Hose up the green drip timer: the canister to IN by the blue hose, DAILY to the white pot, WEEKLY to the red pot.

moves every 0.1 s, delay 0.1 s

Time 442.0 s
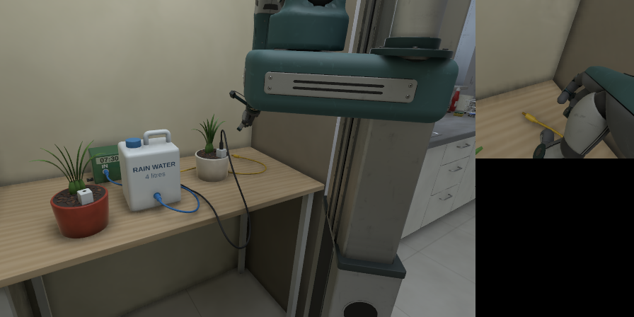C520 R508573543461591516538500592029t516517607i516578608m506544574e524443474

R504539538
R502541534500501500500
R500541525500500500500
R499538517501499499500
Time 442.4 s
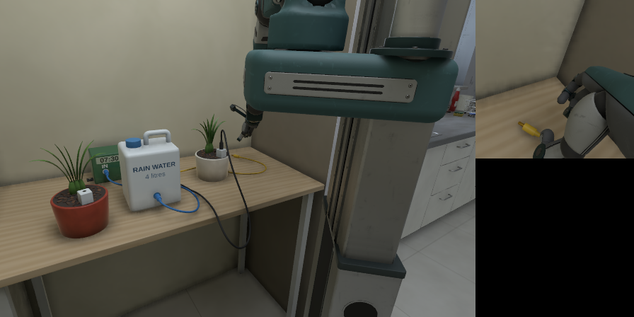C520 R508589559461591515540501592029t516517607i516578608m506544574e525464477

R499532508
R500523502
R500513499
hold
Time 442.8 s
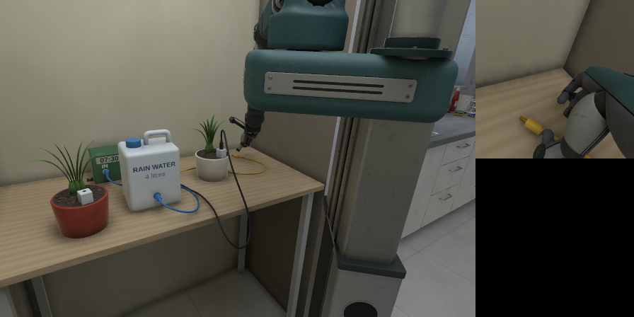C520 R508601562462591515539501592029t516517607i516578608m506544574e525481476

hold
hold
R492507502501499500500t501506499i501495500
R485514504501497500500
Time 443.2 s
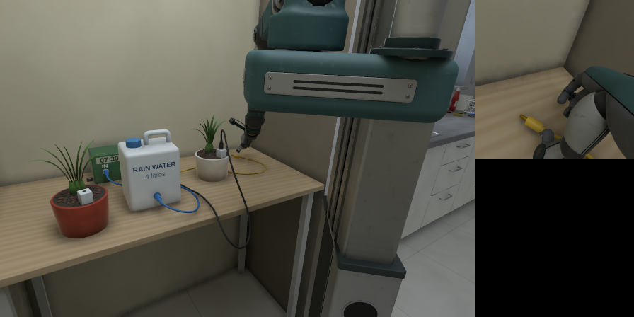C520 R508602562462591516539500592029t516517607i516577608m506544574e525482476

R487520504i501495500
R494520503i500495500
R498518500t500501500i500495500
R500513499t500499500i501495500
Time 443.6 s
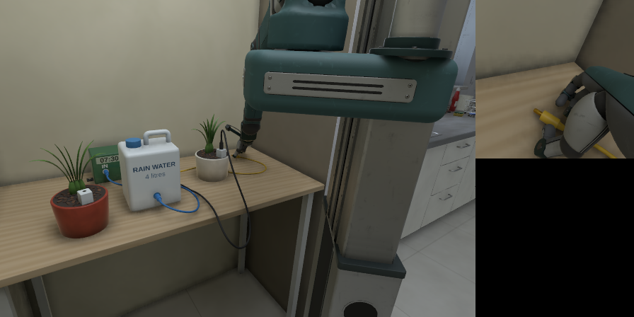C520 R503610563462591515536500593019t517523606i517571608m506544574e523493473

R500507499t499496500i500495500
Ri500495500
Ri500495500
Ri501495500
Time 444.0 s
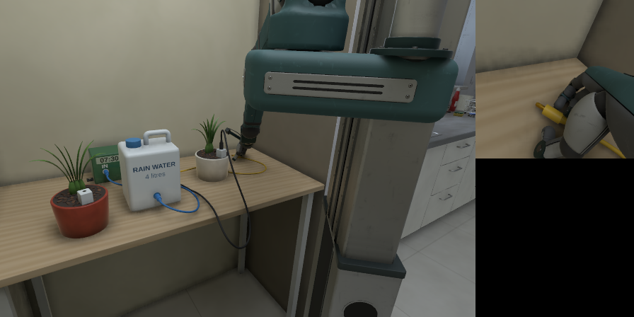C520 R503612563462591516536499593019t516520606i517565608m506544574e523497472

Ri501495500
Ri501495500
R500500499i500495500
R499500498i500495500
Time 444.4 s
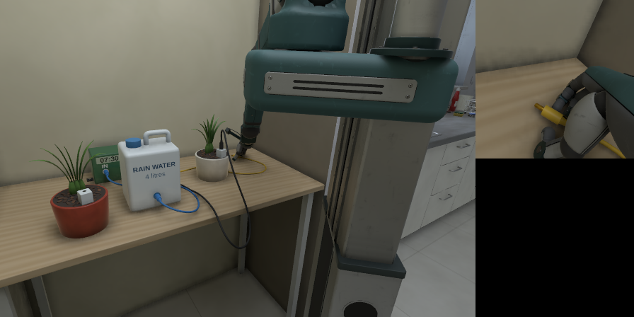C520 R503612563462591516536499593017t516519606i519559608m507544574e523497472

Ri500495500
R499500499i501495500
Rt500502500i500498498
Rt501509498i502493495m500500498
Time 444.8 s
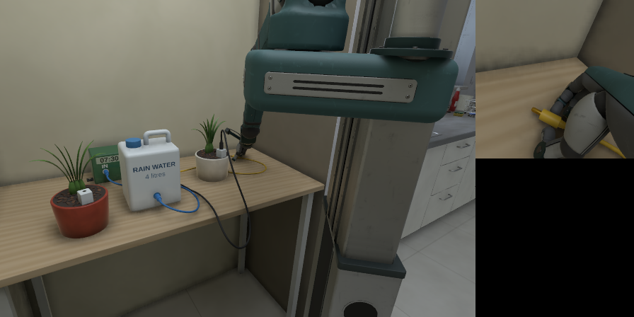C520 R503612562461591515536500593014t516519606i519553608m507544574e523497472

Rt502517496i503487491m500500497
Rt502520493i503484489m500500497
Ri503484489m500500497
R500501500t502517492i505480485m500500497
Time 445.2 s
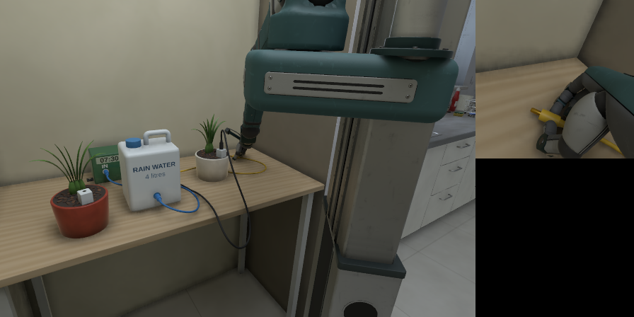C520 R503612562461591516536499593004t517529606i519552608m507544571e523496472

Ri505479483m500500497
R500500500t501514491m500500497
R498492502499499499500
R495481504498498499500m500500497
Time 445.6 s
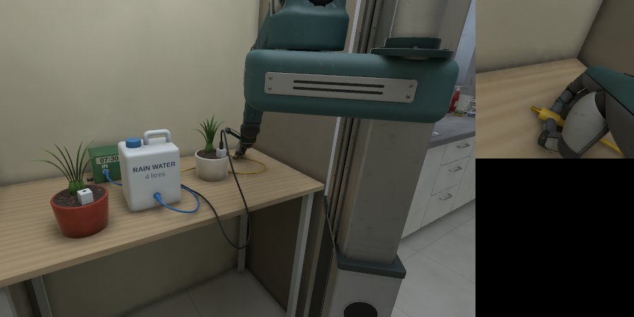C520 R503612562462591515536500593003t518531608i519554610m507544568e523496472

R486470504495494497500
R478467500492491494500t500513490i506478481m500500497
R470469499491488493500
R466473496490486492500
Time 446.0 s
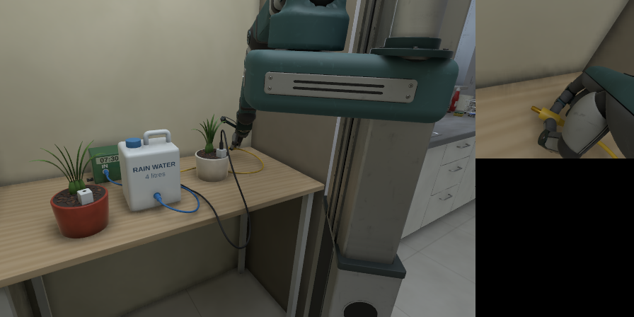C520 R497600562466594505527505596002t518531608i519554610m507544564e520484475

R464477493491485492500m500501499
R462480490492484492500
R461483487493483493500
R461483485495483493500
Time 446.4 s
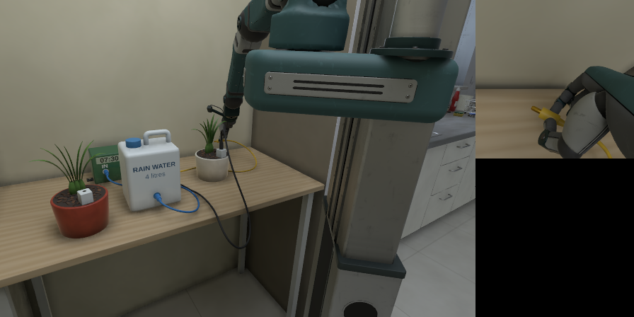C520 R483591558479597488506514599003t518531608i519554610m507545563e513475475

R463484482496483493500
R465485479496483493500i506477480
R467485477497483494500
R469485475497483494500
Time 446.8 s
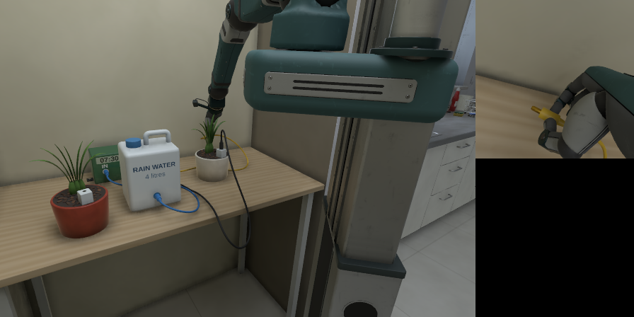C520 R469585549493598479484519597003t518531608i519554610m507545563e504469473

R471485473497482494500t499513491
R472486473498482494500
R472486472498482494500
R473486471498482494500
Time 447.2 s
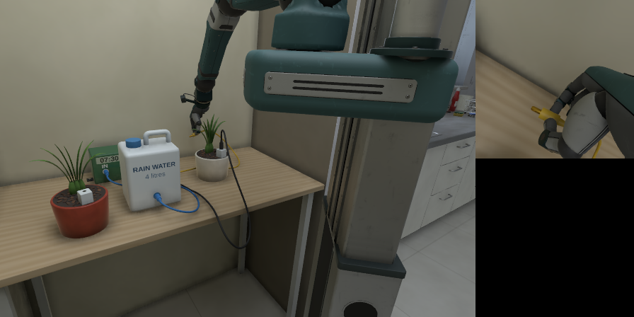C520 R458579537508597477461524589003t518531608i519554610m507545563e497460469

R475485471499482494500
R477485471499482495500
R478486470499482495500
R478486469499482495500i506477479
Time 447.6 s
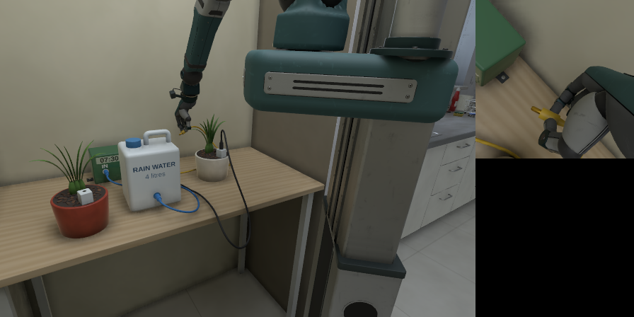C520 R449573525521596480441529576003t518531608i519554610m507545563e491451464

R480485469500482495500
R482485468500482495500
R484485467500482496500
R487483465501482496500
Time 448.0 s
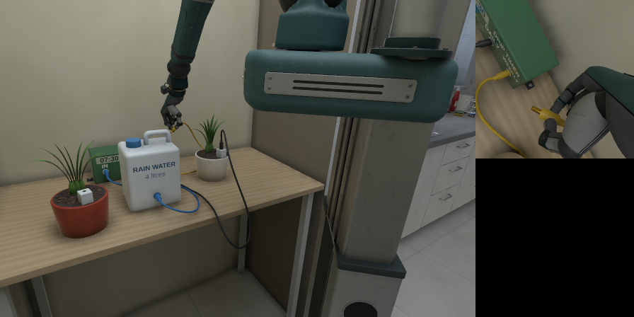C520 R443567512532594488426533558003t518531608i519554610m507545563e485443458

R493482464502482497500
R500480461503482497500t498512491i506476478
R509478458505483498500
R518477456506485500500
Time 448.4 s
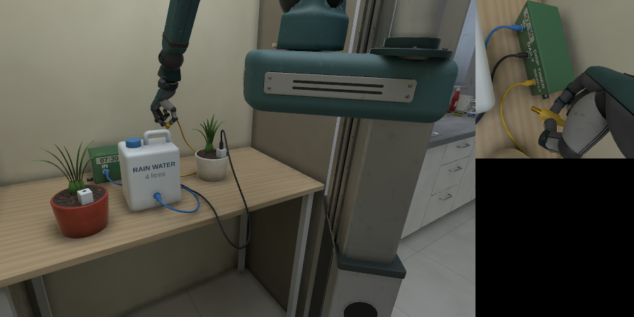C520 R442559497537593502414534538003t517531608i519554610m507545563e483431450

R526478456506488500500
R531481457505491500500
R534486457505492501500
R534492457505493500500
